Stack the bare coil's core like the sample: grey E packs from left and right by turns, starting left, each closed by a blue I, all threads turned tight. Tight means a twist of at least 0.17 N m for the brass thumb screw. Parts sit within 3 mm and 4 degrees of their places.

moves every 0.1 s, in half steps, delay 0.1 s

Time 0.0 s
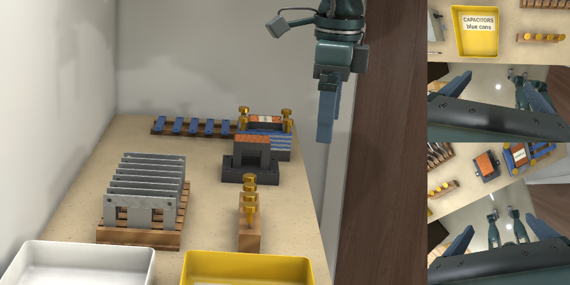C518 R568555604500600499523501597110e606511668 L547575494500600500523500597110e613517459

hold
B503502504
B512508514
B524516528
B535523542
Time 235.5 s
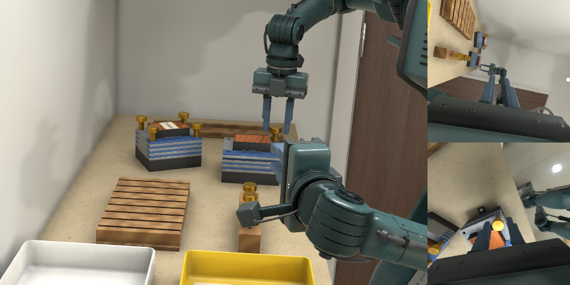C518 R539615617498600499597501476034e578547681 L529582487476499597500400499017e614600443

R498474492500452500500
R495470484500428500500
R494476469500406500500
R490486460500390500503
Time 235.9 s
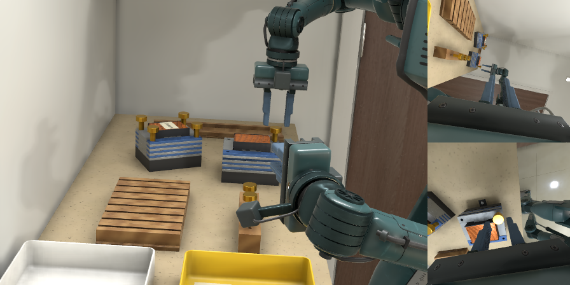C518 R538610615499600499600501510034e577547680 L529582487476499597500400499017e614600443

R490496453500384500500
R489500450500382500500
R488502447500382500500e439520466
R488504447500382500500e440514464
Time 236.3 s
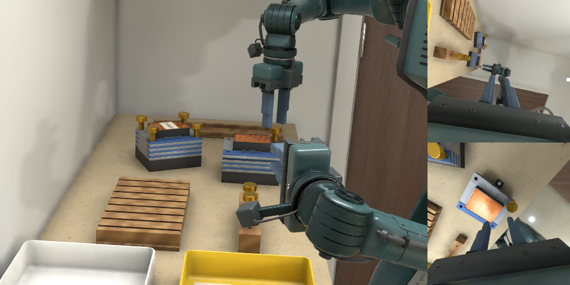C518 R536608606500600498560501580037e567552676 L529582487476499597500400499017e614600443

R490504448498382499500
R490504448498382499500
R488504447500382500500
R490504448500382500500
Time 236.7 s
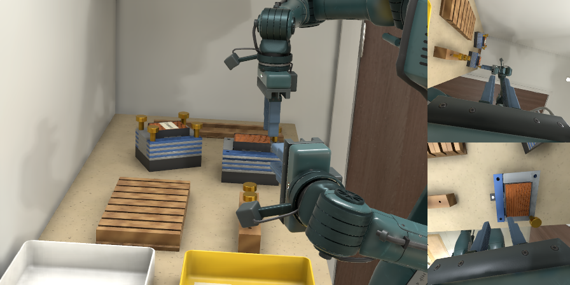C518 R534609595502600499476502597037e554555667 L529582487476499597500400499017e614600443

R489504450498384499500
R489502450498384499500e457502455
R488502447497382501500e457498450
R488504447497382501500
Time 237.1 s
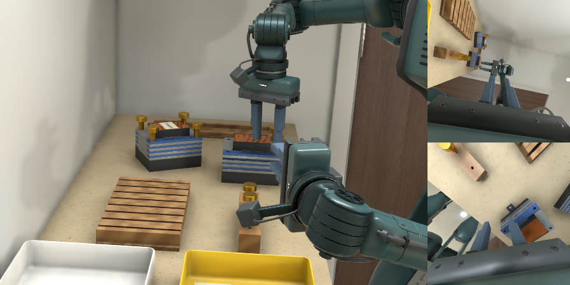C518 R531610582503600501406503534037e542557654 L529582487476499597500400499017e614600443

R489504450500384500500
R487502449500382500500
R488502447497380501500
R490504448496384500500
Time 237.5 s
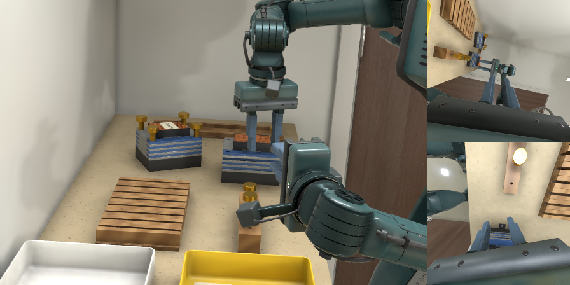C518 R529610572502600503409503460037e536558646 L529582487476499597500400499017e614600443

R488504447498382499500e473490450
R486504448498380499500e474484449
R487502449497384501500
R488502447497382501500
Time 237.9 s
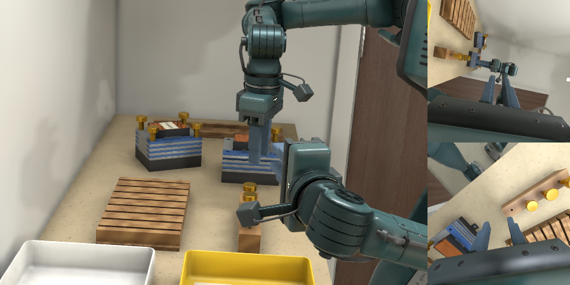C518 R526611560501600502483503402037e529556632 L529583487476499597500400499017e614600443

R488502447497382501500
R490504448497386498500
R490504453498396499500
R491502463497410501500
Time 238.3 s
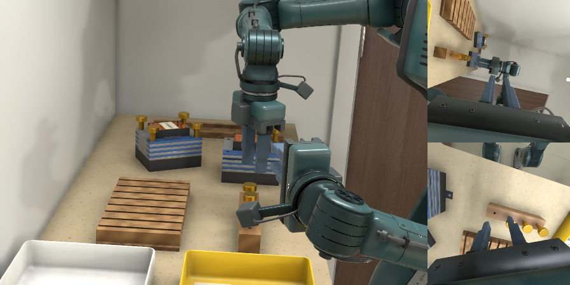C518 R524612550500600501555501417037e527555624 L529582487476499597500400499017e614600443

R492500473497434501500
R495500484498462499500
R498500492500482500500
hold
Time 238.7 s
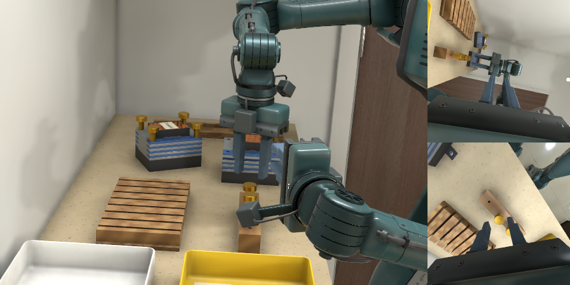C518 R522612544500600500588500453037e525554619 L529582487476499597500400499017e614600443

hold
hold
hold
R502506501
R502514501
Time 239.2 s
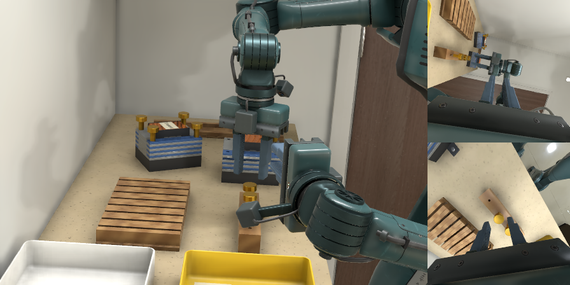C518 R522612543500600500590500455037e525554618 L529582487476499597500400499017e614600443

R500524500
R500528500
R502524501
R502518501
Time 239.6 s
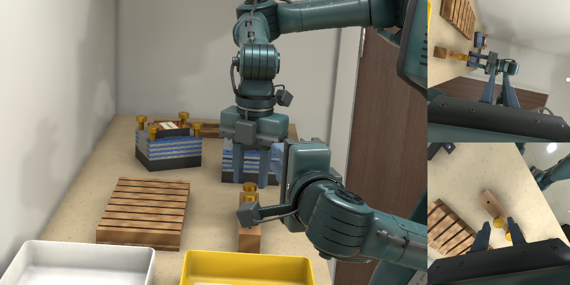C518 R523618543500600500589500455037e526557618 L529582487476499597500400499017e614600443

hold
hold
hold
R500500500500500500477
hold
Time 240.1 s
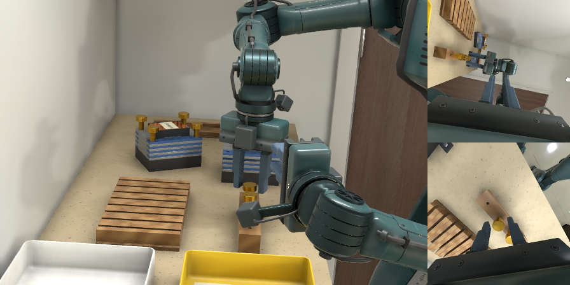C518 R523619543500600500589500455037e526558618 L529582487476499597500400499017e614600443

hold
hold
hold
hold
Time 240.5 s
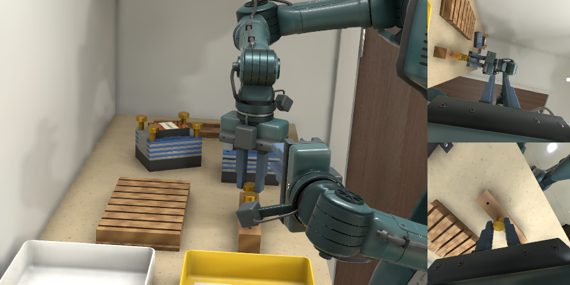C518 R523619543500600500589500455024e526558618 L529582487476499597500400499017e614600443

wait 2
R500490500
R500478500500502500500
R498456499500506500500
R497438501500510500500e494462506
R499426506500512500500
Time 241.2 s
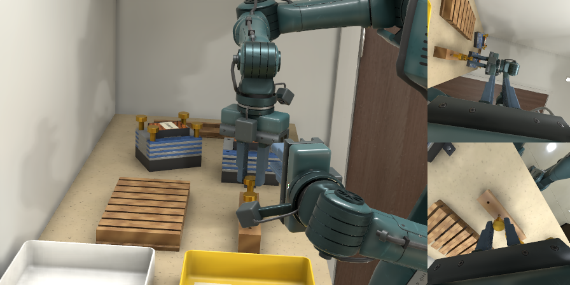C518 R523612543500600500588500453024e525553619 L529582487476499597500400499017e614600443

R498424515500512500500
R496438539500512500500
R491456569500514500500
R489478597501514498500
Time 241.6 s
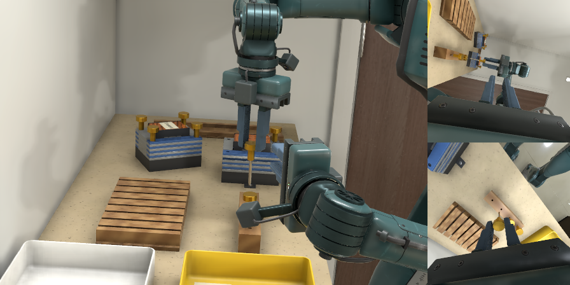C518 R522599547500600500584500446024e525547623 L529583487476499597500400499017e614600443

R485492616501514498500
R485500627500514500500
R484502629500514500500
R485502627501514498500e573492603
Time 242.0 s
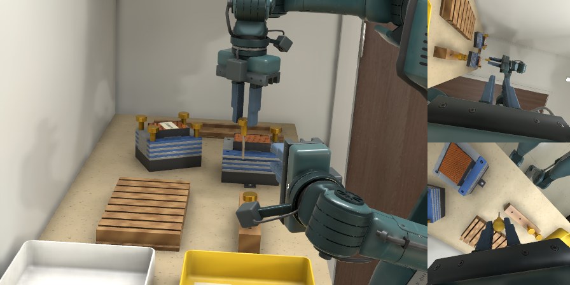C518 R519596575500600499577500436024e537546651 L529582487476499597500400499017e614600443

R484502629503514499500e579488595
R485502627502514501500
R487504621502514501500
R487506605500514500500
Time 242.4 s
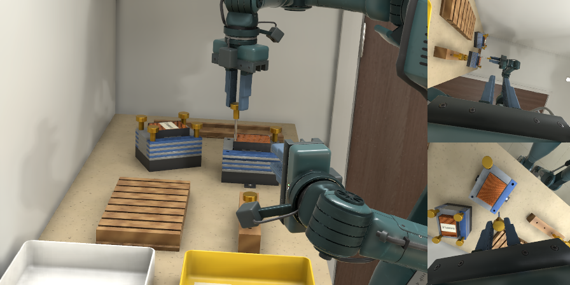C518 R516596599500600500571500429024e551545666 L529583487476499597500400499017e614601443

R489512584500514500500
R493516553503512499500
R496518528503510499500
R500514509500506500500
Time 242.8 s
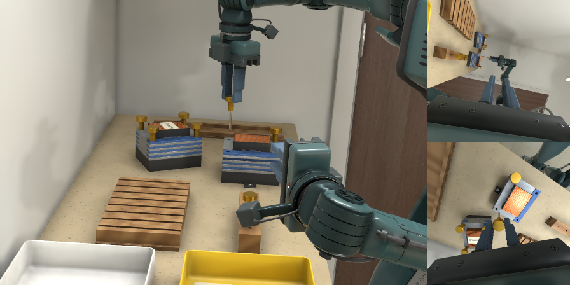C518 R514599617500600500563500423024e563545674 L529582487476499597500400499017e614601443

R499510502499504502500
hold
hold
hold
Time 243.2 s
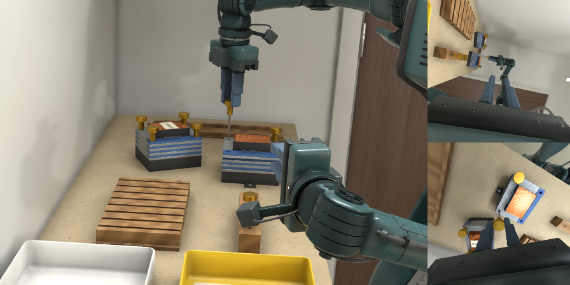C518 R514601618500600500561500421024e564545675 L529582487476499597500400499017e614601443

R500502500
R500506500502500501500
R500510500
R501512498501500503500
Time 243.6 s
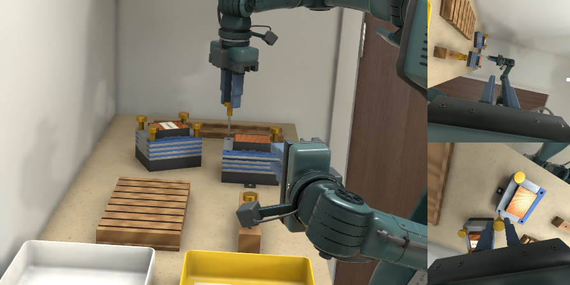C518 R514602618499600501561501421024e564545674 L529582487476499597500400499017e614601443

R500514500
R500516500
R500520500
R500522500
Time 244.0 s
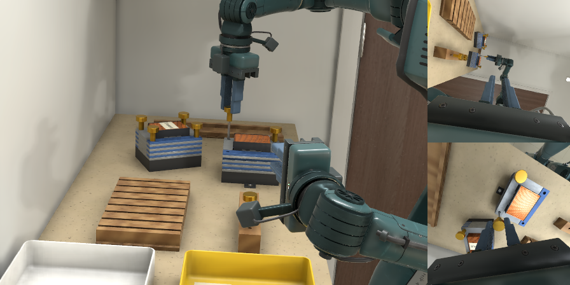C518 R514605618498600501561502421024e564546674 L529582487476499597500400499017e614601443

R500518500
R500512500
hold
hold
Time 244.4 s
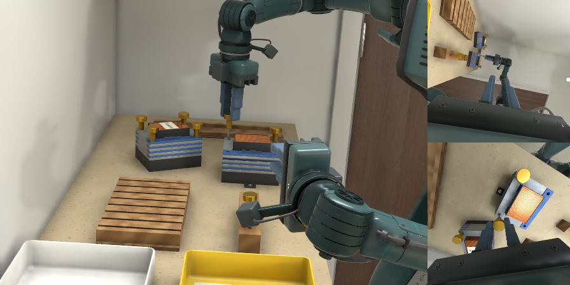C518 R514609618498600501561502421024e564547674 L529582487476499597500400499017e614601443

hold
R500504500
R500510500
R500518500
R500520500
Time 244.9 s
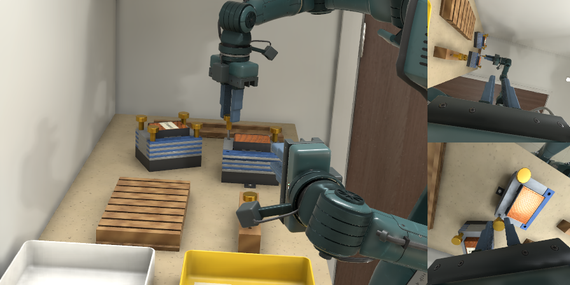C518 R514610618498600501561502421024e564548674 L529582487476499597500400499017e614601443

R500520500
R500518500
R502514501
R500508500
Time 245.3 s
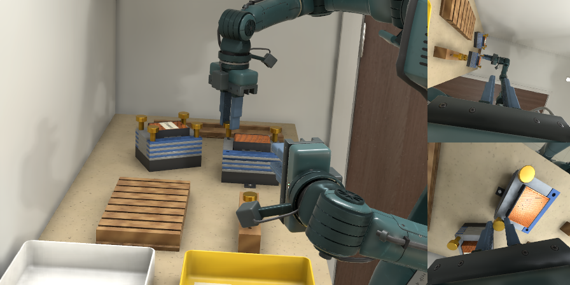C518 R514614618498600501561501421024e563549674 L529582487476499597500400499017e614601443

R500506500
hold
hold
R500506500500550500500
R500506500500600500500e495498497
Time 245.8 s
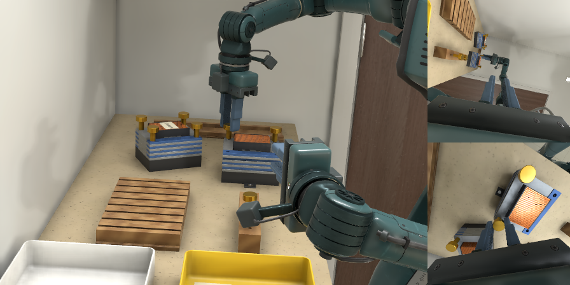C518 R514614618498600501558501418024e563549674 L529582487476499597500400499017e614600443

R500506500500620500500
R500506500500622500500
R500506500501622498500
R500506500501622498500
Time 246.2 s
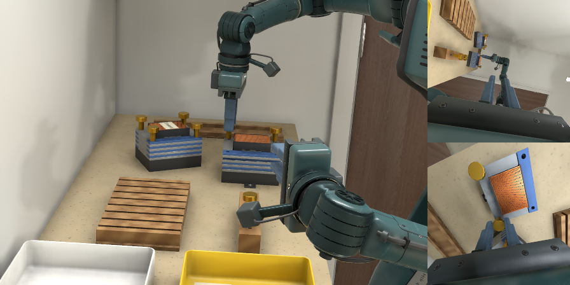C518 R514615618499600502475501403024e563549674 L529582487476499597500400499017e614601443

R500506500500622500500
R502506501500620500500e498496499
R502506501500622500500
R502506501501622498500
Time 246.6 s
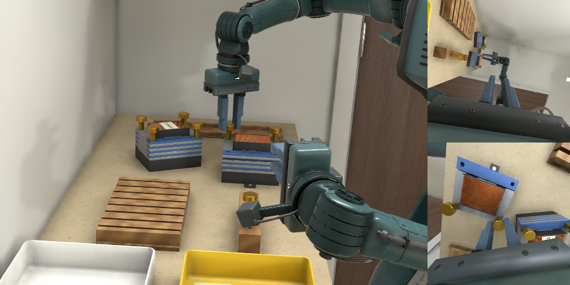C518 R514615618501600501409501458024e562549673 L529582487476499597500400499017e614601443

R502506501501622498500
R502506501498622499500
R502506501498622499500
R502506501501620498500
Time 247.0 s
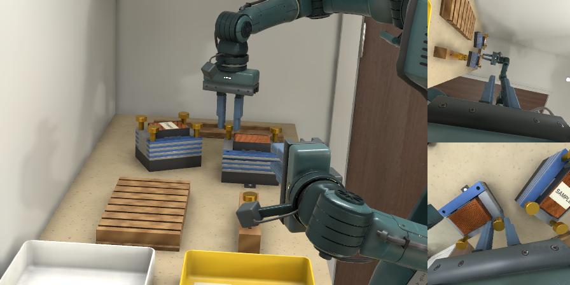C518 R513615618501600500411501545024e562550673 L529583487476499597500400499017e614600443

R502506501501620498500e498496499
R502506501499624497500
R502506501498624499500
R502506501498622499500
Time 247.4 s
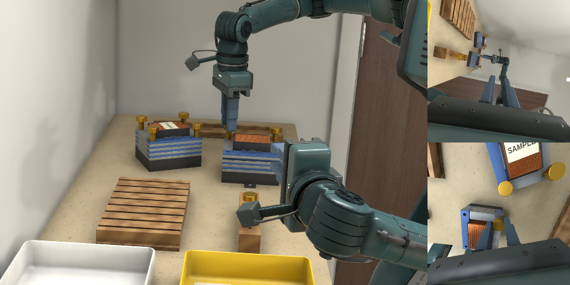C518 R513615618501600499489501599024e563550674 L529582487476499597500400499017e614600443

R502506501498620499500
R503506499498622499500
R503506499498622499500
R503506499498622499500
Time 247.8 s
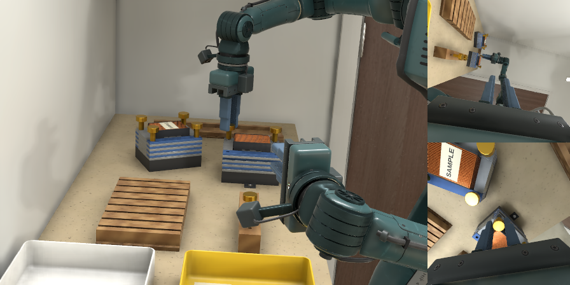C518 R513615618499600499562501579024e564551674 L529582487476499597500400499017e614600443

R503506499498620499500e502498501
R503506499500622500500
R501506498500622500500
R501506498500614500500
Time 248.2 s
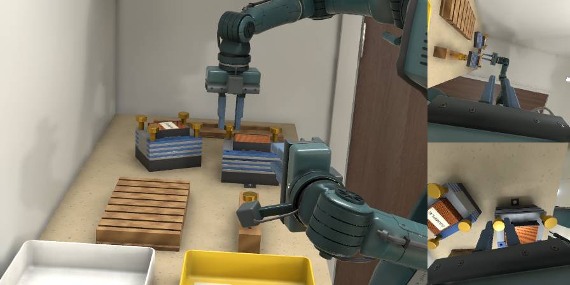C518 R513615618498600500600502502024e564551674 L529582487476499597500400499017e614600443

R500506500500574500500
hold
hold
hold
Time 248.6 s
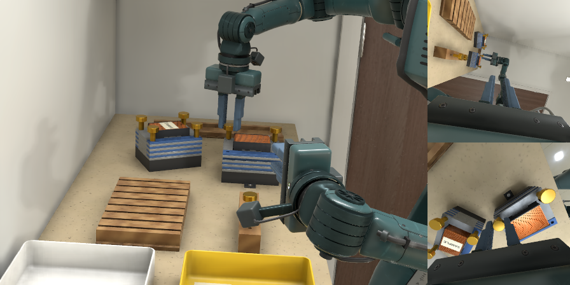C518 R514615618498600500592502460024e564551674 L529582487476499597500400499017e614600443

R500506500500502500510
hold
hold
hold
R500494500499494502500
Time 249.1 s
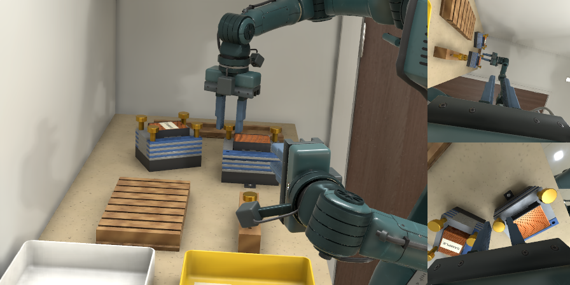C518 R514616618499600500591501459034e564552674 L529583487476499597500400499017e614600443

R500486500499484502500
R500476496500466500500
R500466491500444500500
R502464480500422500500e490486497
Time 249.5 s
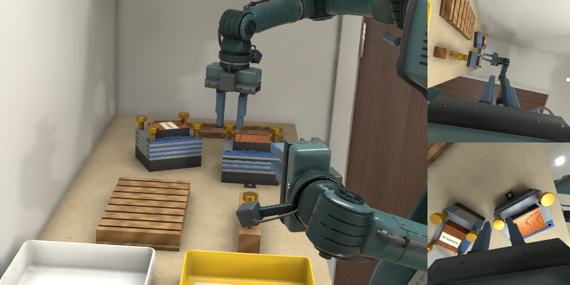C518 R514613618498600500596502471034e564551674 L529582487476499597500400499017e614600443

R503470470500404500500
R504482456501394498500
R504496447501388498500
R506504444498386499503
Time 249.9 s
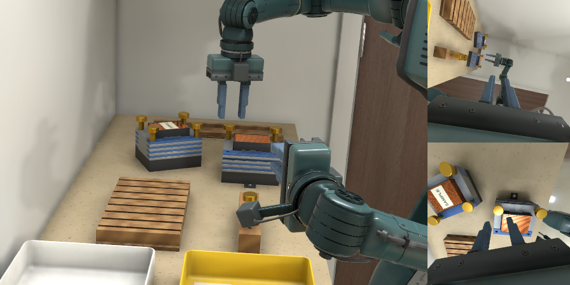C518 R514606611499600499593502537034e560550672 L529582487476499597500400499017e614600443

R507506442498386499500
R506504444500388500500e460506468
R506504441500384500500e458502465
R506504441498384499500e459502463
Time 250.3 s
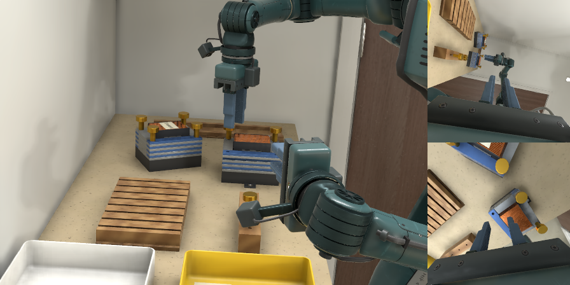C518 R516607599501600498535501594037e552552666 L529582487476499597500400499017e614600443

R506504444498388499500
R506504444498386499500
R506504444500384500500
R506504444499386502500
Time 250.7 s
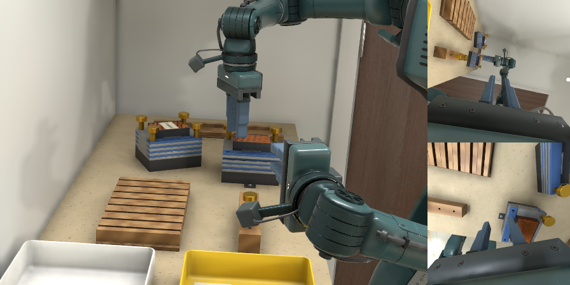C518 R517608587503600499453502588037e544553658 L529582487476499597500400499017e614601443

R505504443497388501500e467500454
R505504443498386499500e466496451
R506504444498386499500e469498450
R506504444497386501500e472502448
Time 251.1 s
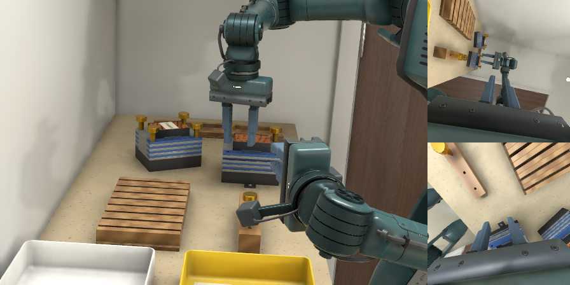C518 R518609575503600501403503523037e536553647 L529582487476499597500400499017e614600443

R506504444497388501500e474498449
R505504443497388501500
R505504443497384501500
R504504445500386500500
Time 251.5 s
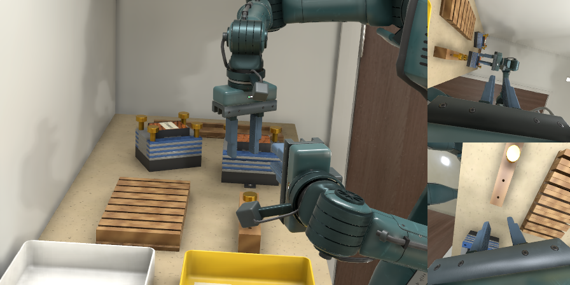C518 R519610562502600501419503442037e530553636 L529583487476499597500400499017e614601443

R505504443497386501500
R505504443497388501500
R506504444497386501500e487490446
R506504444497386501500
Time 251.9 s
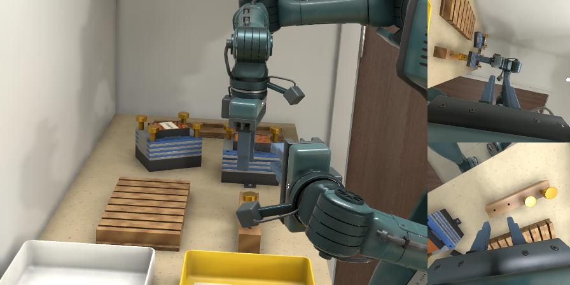C518 R520611550501600502489502401037e526553624 L529582487476499597500400499017e614601443

R506504441497384501500
R505504446498392499500
R504502452498406499500
R502502464497428501500
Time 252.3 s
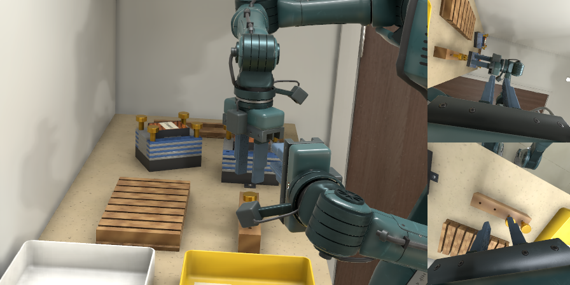C518 R522612538500600501566501425037e524552613 L529583487476499597500400499017e614600443

R502502476497452501500
R502500488498474499500
R500500496
hold
